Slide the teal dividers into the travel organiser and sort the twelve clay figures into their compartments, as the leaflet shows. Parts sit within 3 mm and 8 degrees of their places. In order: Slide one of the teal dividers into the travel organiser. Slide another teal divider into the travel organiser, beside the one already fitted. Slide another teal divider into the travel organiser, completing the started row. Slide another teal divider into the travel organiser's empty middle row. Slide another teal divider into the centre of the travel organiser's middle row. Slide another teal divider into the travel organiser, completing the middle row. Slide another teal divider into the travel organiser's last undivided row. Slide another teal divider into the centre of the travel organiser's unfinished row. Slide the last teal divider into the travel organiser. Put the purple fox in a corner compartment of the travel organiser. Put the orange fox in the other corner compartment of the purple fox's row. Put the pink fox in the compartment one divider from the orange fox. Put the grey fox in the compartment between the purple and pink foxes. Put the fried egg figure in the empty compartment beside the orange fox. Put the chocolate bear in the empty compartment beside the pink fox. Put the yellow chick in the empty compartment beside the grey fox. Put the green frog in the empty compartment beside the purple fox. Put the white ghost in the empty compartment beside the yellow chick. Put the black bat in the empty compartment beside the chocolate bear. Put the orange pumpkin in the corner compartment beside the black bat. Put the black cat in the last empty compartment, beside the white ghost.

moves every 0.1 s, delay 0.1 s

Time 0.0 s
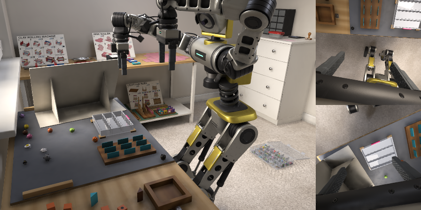C522 R463572544500600500526500403110e482527613 L510553489500600500474500597110e572504454

hold
R498498503500507500500
R494496509501517500500
R489493515501528499500
R485491519501539499500
R483490522501544499500
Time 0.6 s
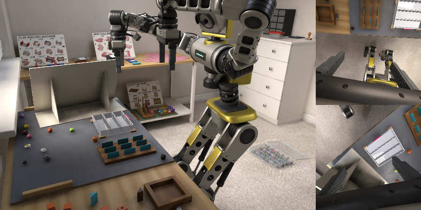C522 R459570549501600501493501400110e482526615 L510553489500600500474500597110e572504454

R483489522501545499500
R484489522501545499500e505491510
R484489522501545499500e505491509
R484489522500546498500e504494509
R483490521500546498500e504495508
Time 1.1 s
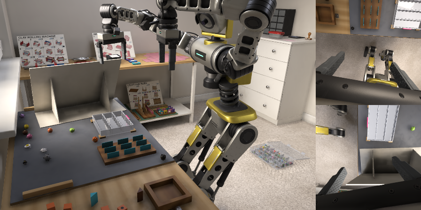C522 R449563562505600500414504449110e485522622 L510553489500600500474500597110e572504454

R483491521500545499500
R483491521500545499500
R483493522499545499500
R483494522499545499500
R483495521499545499500
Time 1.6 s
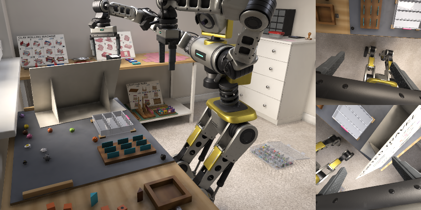C522 R440559573505600495403506525110e486520626 L510553489500600500474500597110e572504454

R482496521499545499500
R482498521499545499500e504496507
R482500521498545500500
R482500522498545501500
R482500522499545501500
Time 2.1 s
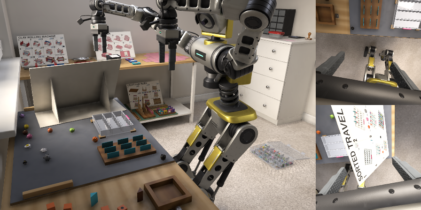C522 R430558585500599489457510590110e487519630 L510553489500600500474500597110e572504454

R482500522499545500500
R481500522499546501500
R481500523499546501500
R482500523499545501500
R484501520499539501500
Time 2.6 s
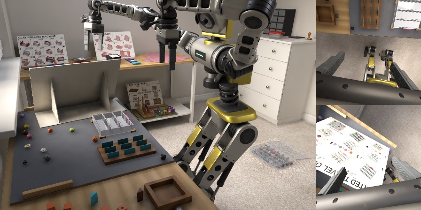C522 R418558598489599493550512586110e488519633 L510553489500600500474500597110e572504454

R487501516500531502500
R492500510500520501500
R497499504500508500500
hold
hold
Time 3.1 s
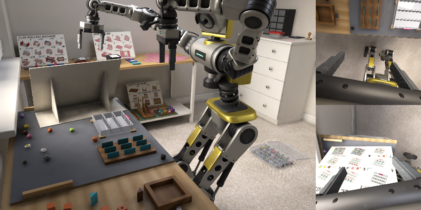C522 R415558603486599496574513566110e488520631 L510553489500600500474500597110e572504454

hold
L500500499
L501499498500499500500
L502498496500498501500
L502498493500497501500
L503497491500497501500e509499500
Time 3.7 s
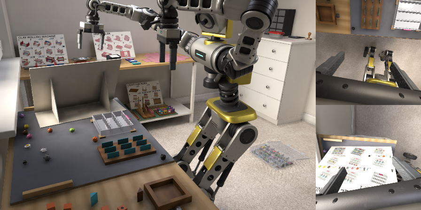C522 R415558603486599496574513566110e488520631 L510552487499600500471500596110e574505453

L504496489500496502500e513498500
L505496487500495502500e514500499
L506496485500495502500e515502498
L507496484500494502500e516503498
L509496483501493502500e518504497
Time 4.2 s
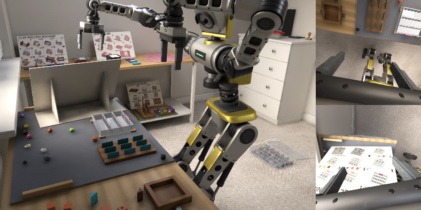C522 R414558603486599496574513566110e488520631 L513550480495600500463498593110e582505452

L510496482501493502500e520505497
Re502496500 L511496481501493503500e521507497
L512497481502493503500e522509496
L513498481503492503500e522510496
L513499482504492503500e522512495
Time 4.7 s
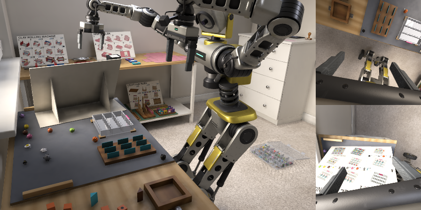C522 R415558603486599496574513566110e488519631 L520548469489599503450492586110e594510450

L514500482505493503500e522514495
L514502483505493503500e522516495
L514504484505494503500e520518495
L513506486506494503500e519520495
L512507488507495503500e517522494
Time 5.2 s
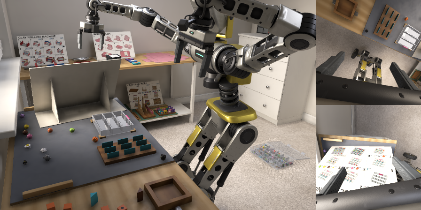C522 R415558603486599496574513566110e488519631 L527549461483598511441481579110e603517448

L511509490507496503500e514523494
L509510493507497503500
L507511496508499502500
L504512498508500502500e504524493
L502512500507501502500e501526492
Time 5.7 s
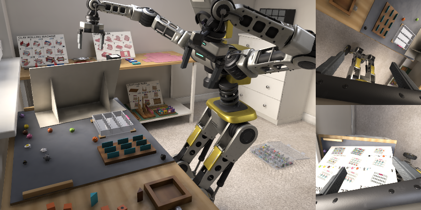C522 R415558603486599496574513566110e488519631 L532555457475593526439464571110e611534443

L500512503507502502500e499526492
L498512505507504501500e495523492
L496511507506505501500e491524491
L494510510505506501500e488523491
L493509512504507501500e486518492
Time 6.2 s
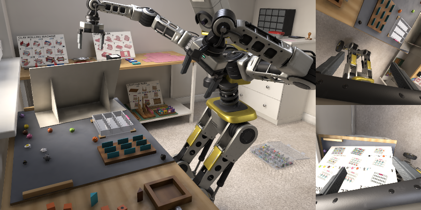C522 R415558603486599496574513566110e488519631 L530561460475588539446453570110e608547439

L492508513503507500500e484515492
L491506513502508500500e482510493
L491504514501508500500e481507493
L492503514500508500500e481505494
L492502514498509499500e480503495
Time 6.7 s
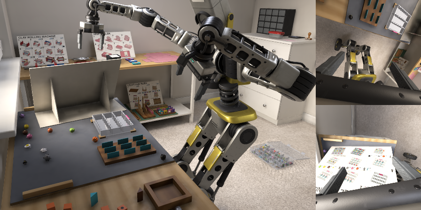C522 R415558603486599496574513566110e488519631 L526564467480587545456451575110e600552436

L493501514497509499500e479500496
R500501500 L494501513496508499500e480499497
Re500499500 L495500512495507499500e483492498
L495499511494507499500e485489500
L495497510493507499500e485485500
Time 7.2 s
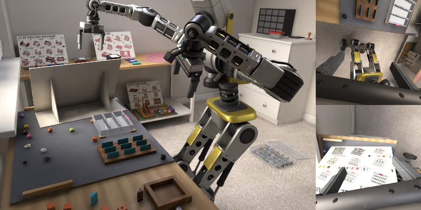C522 R415558603486599496574513566110e488519631 L522565474489591541467458585110e588551433

L496496509491507498500e484480501
L497497507492505498500e488483501
L499498504492504499500e491485502
L500497502492503499500e493486502
L500496501492502499500e494485503
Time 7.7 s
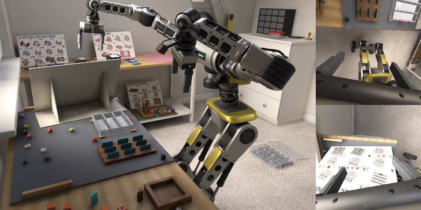C522 R415558603486599496574513566110e488519631 L521563478496596527475473593110e582542434

L500497500492502499500e496485503
L501497499492501499500e497484504
L501496498493500499500
L501496497493500499500e500486504
L502497497494500499500e502485505
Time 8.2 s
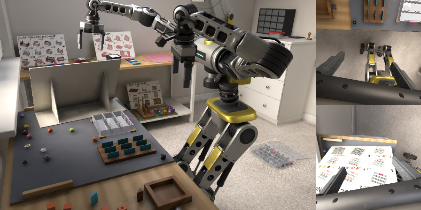C522 R415558603486599496574513566110e488519631 L521562477498599514476486596110e580535435

L502496497495500499500
L502497497495499499500e501489504
L501498497495499500500
L502497497496499500500e502492503
L502498497497499499500e502493503
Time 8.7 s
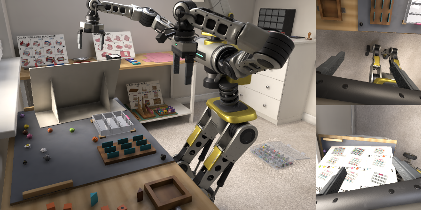C522 R415558603486599496574513566110e488519631 L522560475499600504475496597110e581529438

L501498498497500500500e501495502
L500498499498500500500e501495502
L501499499
hold
hold
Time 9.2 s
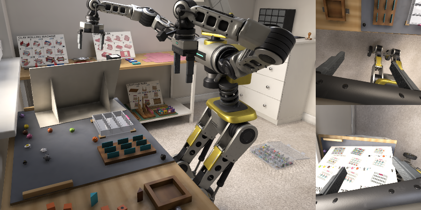C522 R415558603486599496574513566110e488519631 L523559474500600500474500597110e582526439

hold
B503500500
B514500500
B529500500
B542500500
B545500500
